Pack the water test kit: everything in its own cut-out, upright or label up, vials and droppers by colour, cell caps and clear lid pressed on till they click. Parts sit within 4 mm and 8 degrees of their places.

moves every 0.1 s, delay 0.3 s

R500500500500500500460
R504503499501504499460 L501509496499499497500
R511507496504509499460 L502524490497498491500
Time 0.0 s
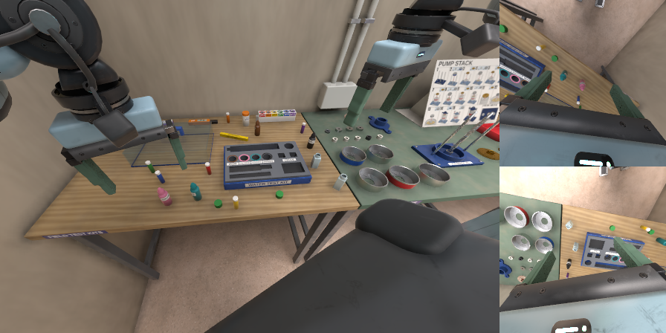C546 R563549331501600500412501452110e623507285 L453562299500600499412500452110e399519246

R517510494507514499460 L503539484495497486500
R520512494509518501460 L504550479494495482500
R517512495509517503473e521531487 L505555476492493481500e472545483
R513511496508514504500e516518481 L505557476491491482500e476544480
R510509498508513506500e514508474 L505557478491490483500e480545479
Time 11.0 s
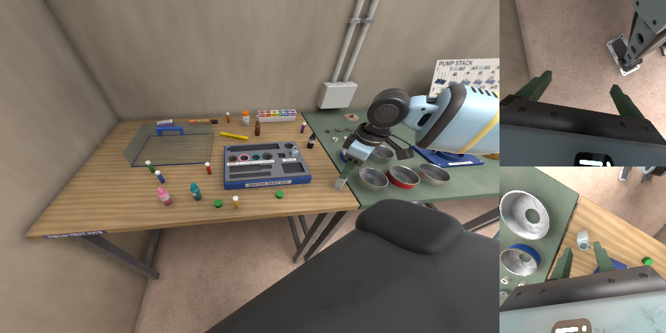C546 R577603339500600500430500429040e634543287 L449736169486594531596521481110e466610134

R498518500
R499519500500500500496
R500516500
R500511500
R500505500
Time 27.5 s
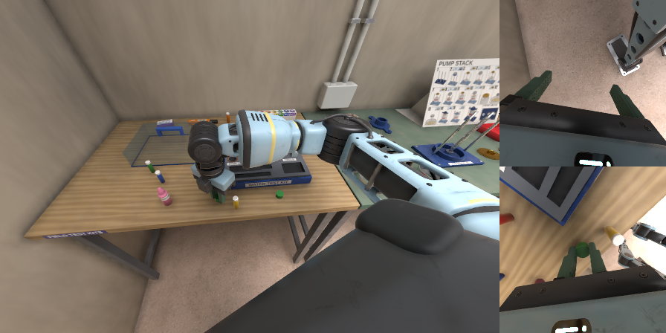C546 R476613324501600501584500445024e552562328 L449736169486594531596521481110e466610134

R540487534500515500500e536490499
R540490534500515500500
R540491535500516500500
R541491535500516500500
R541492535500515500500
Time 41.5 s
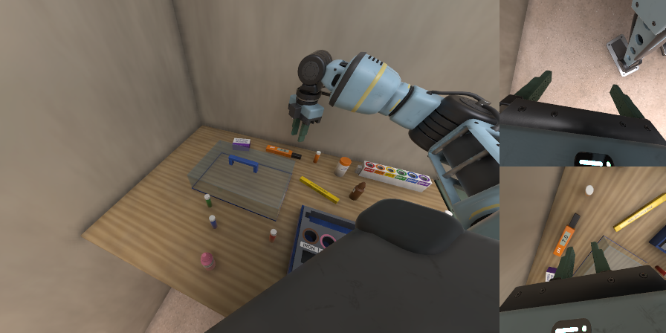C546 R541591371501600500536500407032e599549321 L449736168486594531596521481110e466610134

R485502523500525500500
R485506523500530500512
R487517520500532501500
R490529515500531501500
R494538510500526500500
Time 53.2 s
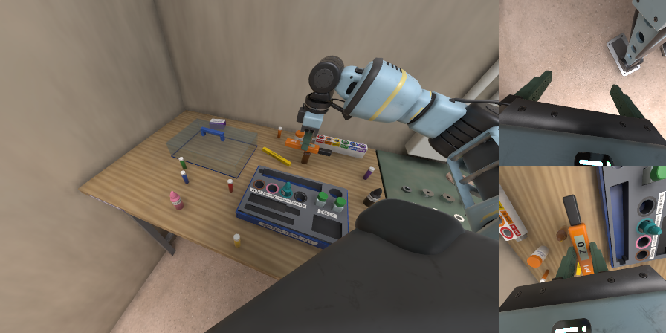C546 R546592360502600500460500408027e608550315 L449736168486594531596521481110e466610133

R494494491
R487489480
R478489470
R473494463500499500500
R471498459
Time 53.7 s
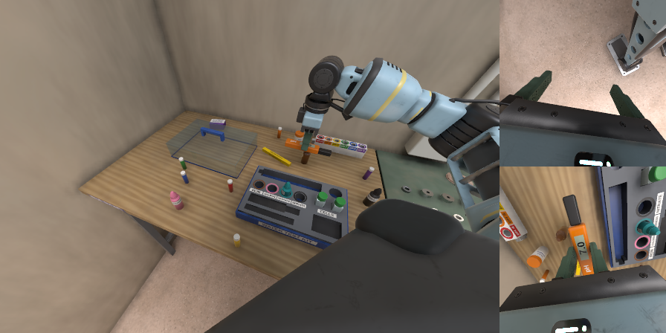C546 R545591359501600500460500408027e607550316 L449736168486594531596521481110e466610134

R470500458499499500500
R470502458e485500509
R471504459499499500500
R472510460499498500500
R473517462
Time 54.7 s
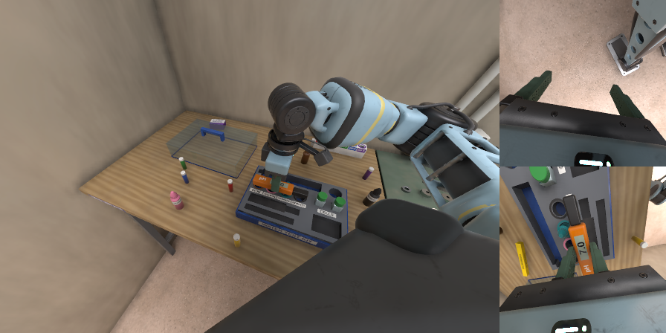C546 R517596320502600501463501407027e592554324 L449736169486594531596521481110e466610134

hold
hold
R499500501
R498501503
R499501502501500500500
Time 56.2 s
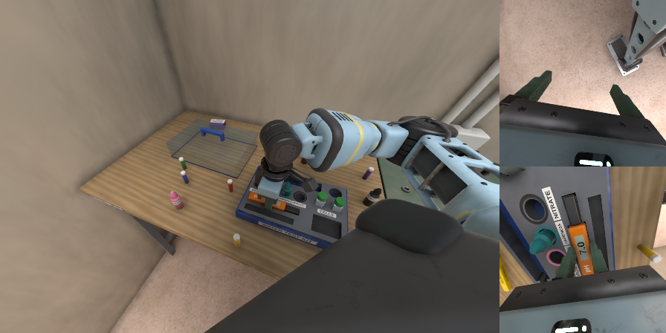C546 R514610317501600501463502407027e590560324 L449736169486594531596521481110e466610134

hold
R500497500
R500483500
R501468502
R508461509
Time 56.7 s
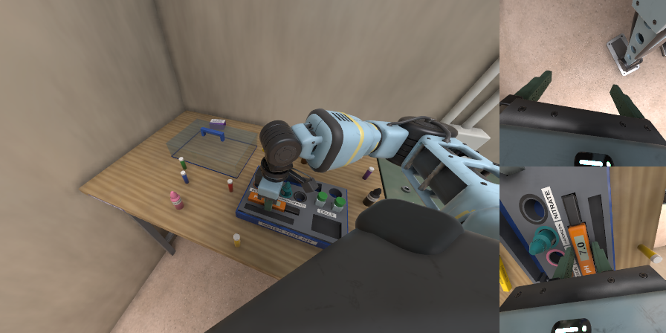C546 R514610317501600501463502407034e590560324 L449736168486594531596521481110e466610134

R518461517
R529471527
R537482534500500500516
R540491537
R540495537e531492482
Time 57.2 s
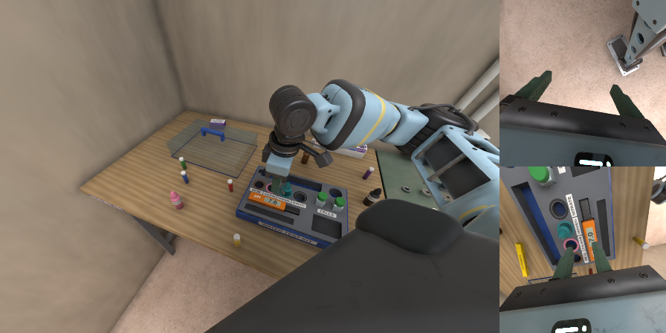C546 R519593322501600501463502407034e593554323 L449736169486594531596521481110e466610134

R540497537501501500500
R541498538
R541500538
R540500538500500500500
R540499538
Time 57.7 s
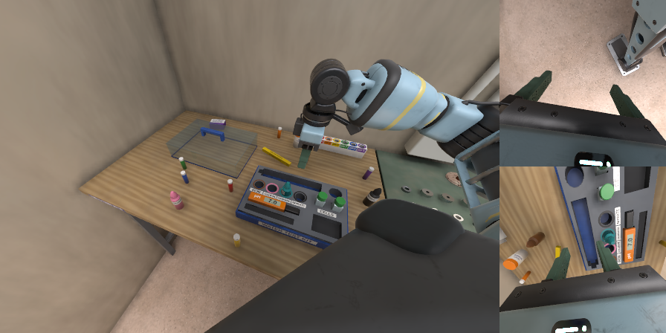C546 R541589342501600501462501407050e610550314 L449736169486594531596521481110e466610134

R541499538
R541500538
R541500538501501500500
R541501538e499497501
R540503538e495497504
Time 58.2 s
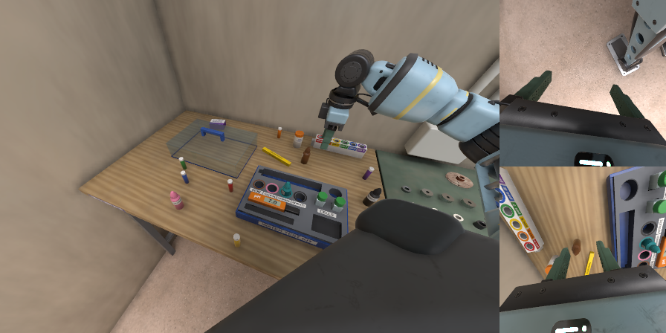C546 R563588362501600500462500407050e617549309 L449736169486594531596521481110e466610134

R539507538
R538513536
R532524531
R525533524
R514533513
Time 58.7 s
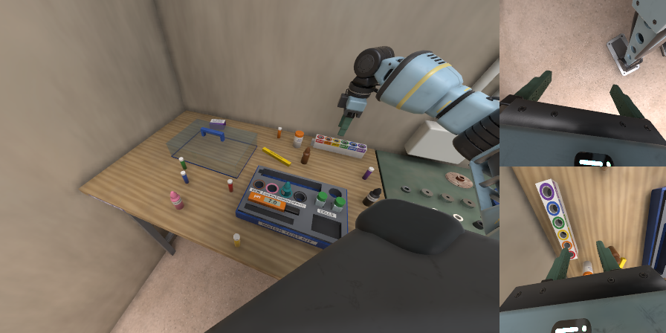C546 R585591382500600500462500408050e615549311 L449736168486594531596521481110e466610134

R504527505
R499516501
hold
hold
hold
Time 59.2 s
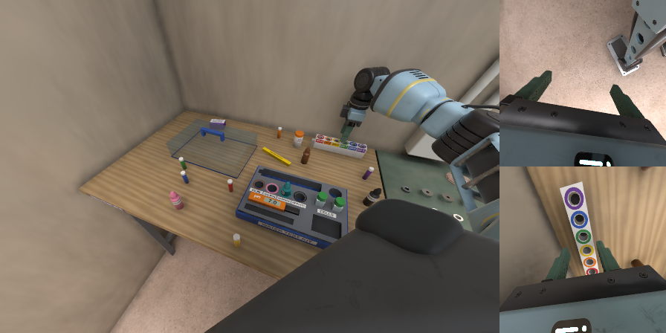C546 R595605390500600500462500408050e610553314 L449736169486594531596521481110e466610134

R499503498
R499506496500500499500
R500510497
R500513498500500499496
R500514499
R500511500
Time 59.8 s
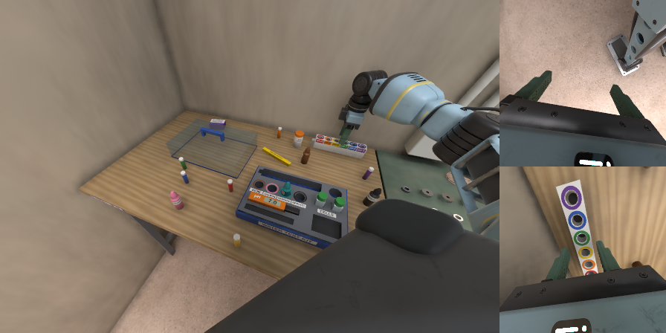C546 R594607389501600500462500408050e610554313 L449736168486594531596521481110e466610134

R500507500
hold
hold
R500499500500500500482
hold
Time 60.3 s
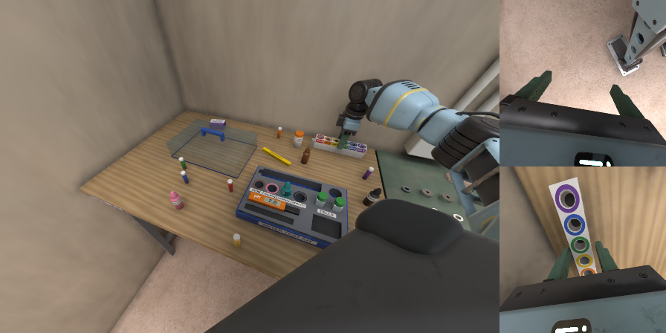C546 R594613389502600500462501408046e611555313 L449736168486594531596521481110e466610134

hold
hold
hold
R500500500500500500493
R500500500500500500504
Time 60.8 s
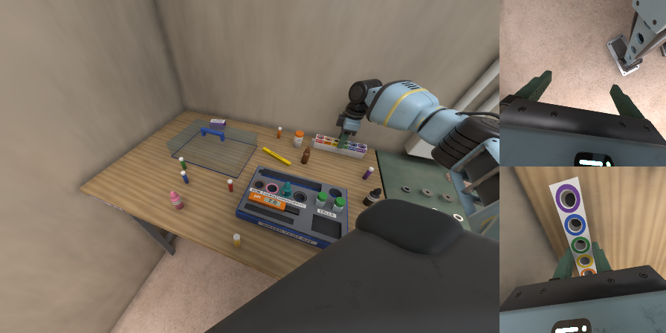C546 R594613388502600500462501408034e611555313 L449736169486594531596521481110e466610134

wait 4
R499485500
R497469497
R489457491e507485495
R480456483e509484494
R470464476
R463475470
R458485467500499501500
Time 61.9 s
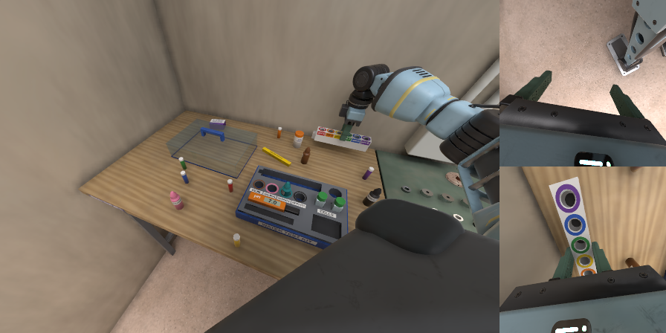C546 R591600386502600500462501408034e612552312 L449736168486594531596521481110e466610134

R456491465
R456496464
R456499464
R456502464499499501500
R456502464e492499507
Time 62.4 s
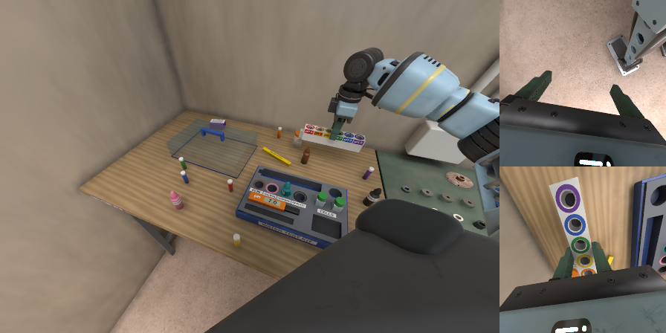C546 R570589370502600502462502407034e616549309 L449736169486594531596521481110e466610134

R455503464
R456505465
R458511466
R463516470
R475519479499499500500
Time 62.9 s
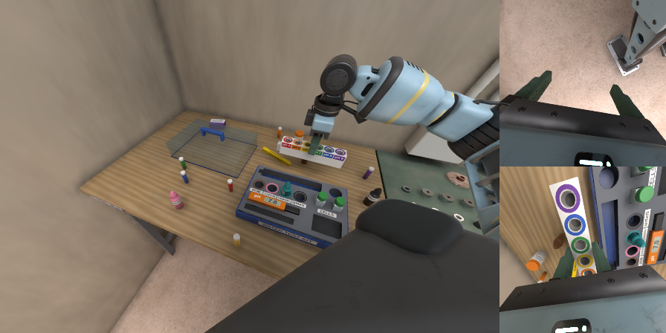C546 R547590351501600502463502407034e613549312 L449736168486594531596521481110e466609134

R487519489
R495512496
hold
hold
hold
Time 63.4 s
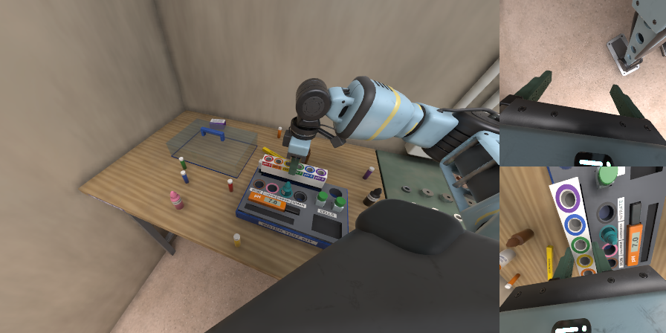C546 R533599340501600501464501407034e606553317 L449736168486594531596521481110e466609134

hold
hold
R501499501
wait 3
R501501499
R501502498500500499500
R501504499
R500505500
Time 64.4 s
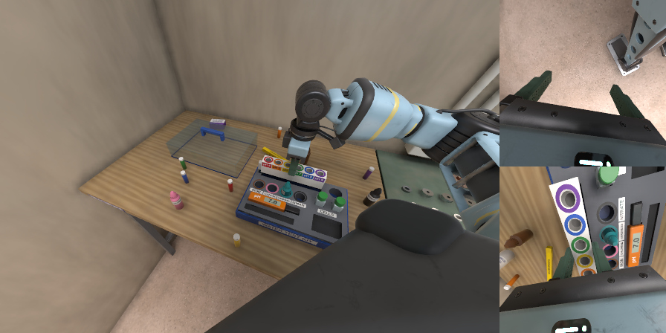C546 R533599340501600501464501407034e606554317 L449736168486594531596521481110e466609134

R500508500
R500511500
R501516500
R501519500
R500515500
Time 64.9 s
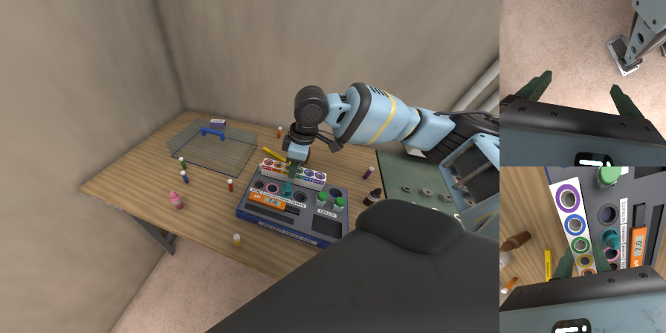C546 R533602340502600501464502407034e606555316 L449736168486594531596521481110e466609134

R500509500
hold
hold
hold
R500500500500500500510
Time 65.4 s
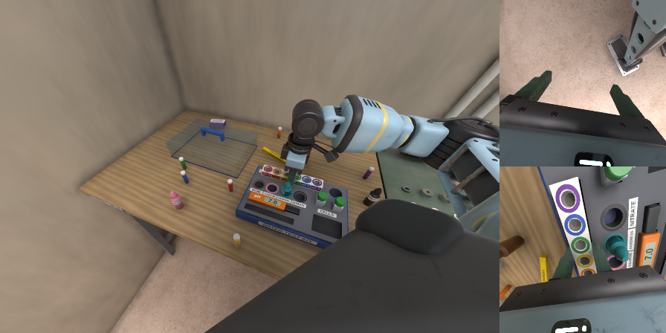C546 R534610340502600501464502407034e606557316 L449736168486594531596521481110e466609134

R500500500500500500507
hold
hold
R500492500
R500476502e499488502
R499467513501504502500
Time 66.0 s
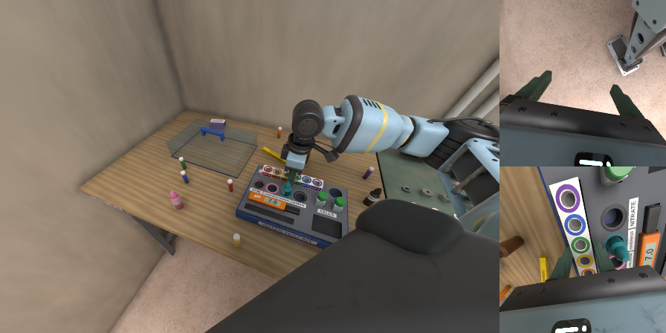C546 R534610340502600501464502407041e606557316 L449736168486594531596521481110e466609134

R499470532502509503500
R499480548502515505491
R499488556503519507500
R499494558504521507500
R499496558506523507500
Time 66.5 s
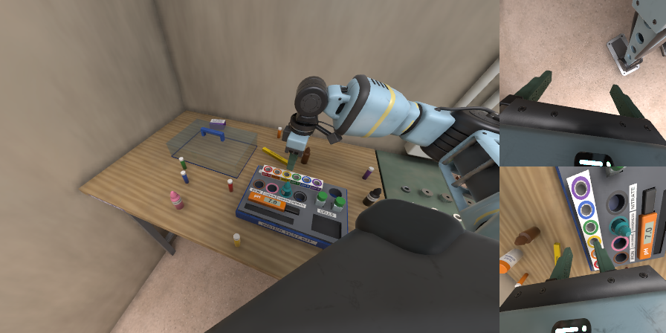C546 R533597349499600503456502410041e605553317 L449736169486594531596521481110e466610134

R499498559507525507500
R499500560508525507500e482499509
R500501560508524506500
R501502560509523505500
R501506559508521504500
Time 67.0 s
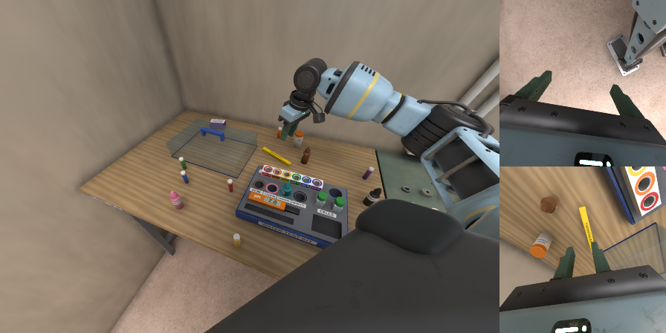C546 R533595379489598514423500436032e598554321 L449736169486594531596521481110e466610134

R501511556507518503500
R501517543506513502500
R500521525504507501500
R501518510
hold
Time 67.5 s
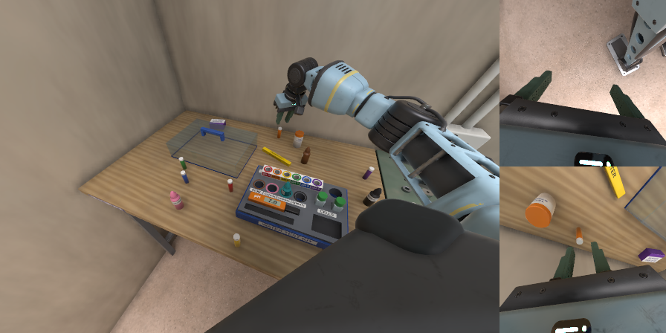C546 R534598409490595530405500469032e582554327 L449736168486594531596521481110e466609134

R500502501
hold
hold
hold
R500506498500500499500
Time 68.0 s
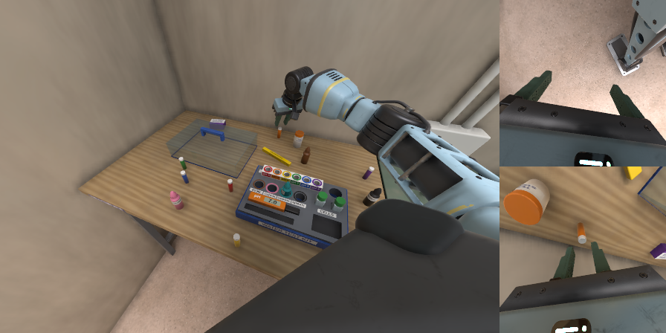C546 R534603414491594533404500472032e577556328 L449736168486594531596521481110e466610134

R501512497500500498500
R501517498
R500517500500500500496
R500514500
R500509500e501500499
R500505500
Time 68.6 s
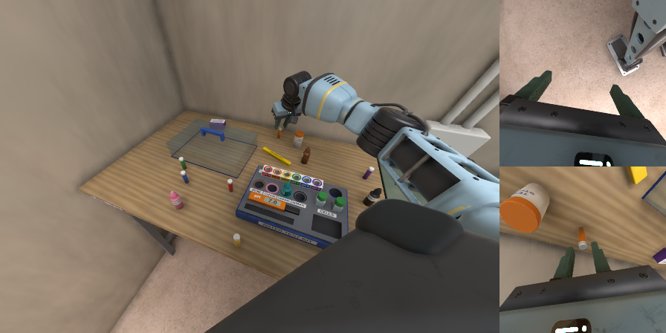C546 R534608413492594533404502472032e577558328 L449736168486594531596521481110e466610134

hold
hold
R500500500500500500485
hold
hold
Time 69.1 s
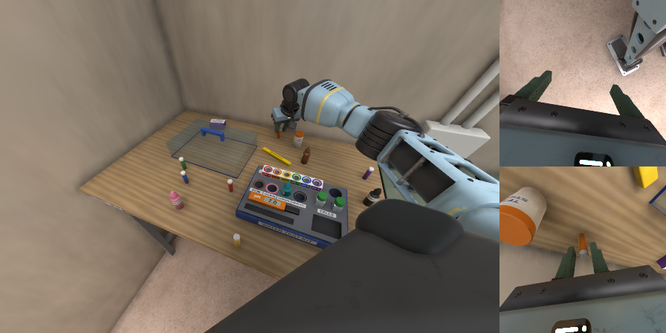C546 R534612413492594533404501472028e577560328 L449736168486594531596521481110e466610134

hold
R500500500500500500497
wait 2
R500487496500499500500
R499475489500498500500
R496470476500495500500
R492474462500491500500
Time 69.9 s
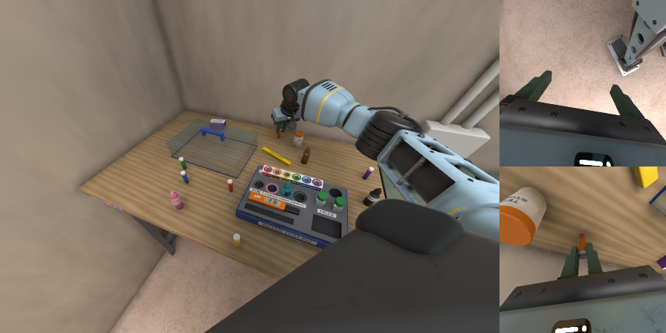C546 R534612413492594533404501472015e577560328 L449736168486594531596521481110e466610134

R491479454500487500500
R491485450499485500500
R491489449499484500500
R490491448499484500500e526495488
R490493448499483500500e524494488
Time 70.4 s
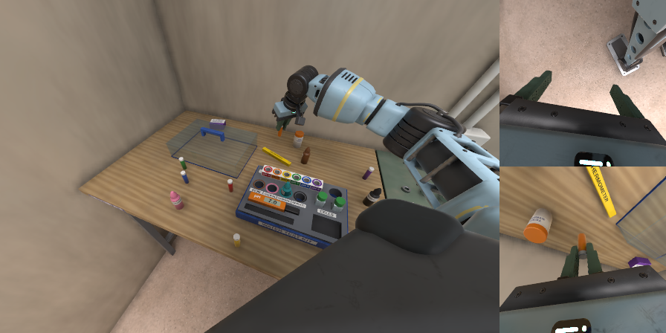C546 R531599396487594532409502458015e590556324 L449736169486594531596521481110e466610134

R490494448499483500500
R491495448499484500500
R491495448499485500500
R491497449499487500500
R491499453499489500500
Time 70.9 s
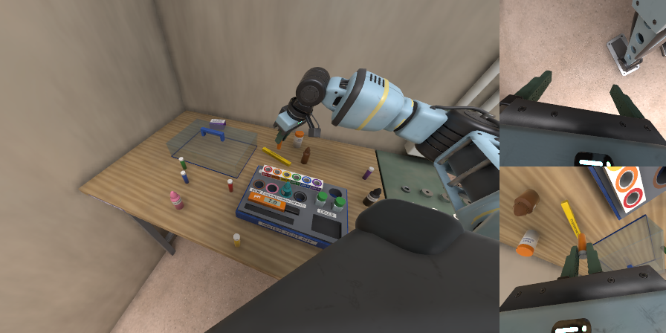C546 R526594369479594526426502433015e604554318 L449736169486594531596521481110e466610134

R494503465499492500500
R496507478500496500500
R498506489500498500500
hold
hold
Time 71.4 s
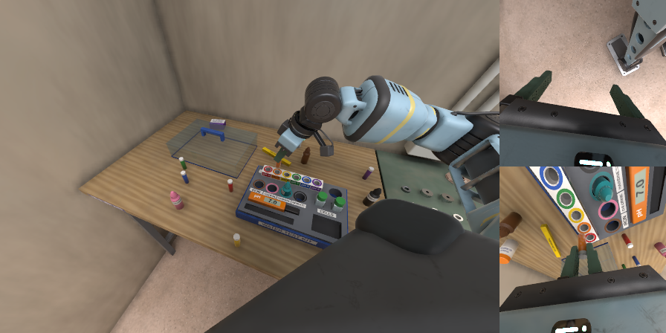C546 R522594346474594522440502420015e610554314 L449736169486594531596521481110e466610134

R500500501499500500500
hold
hold
R500502500501500500500
R501506501
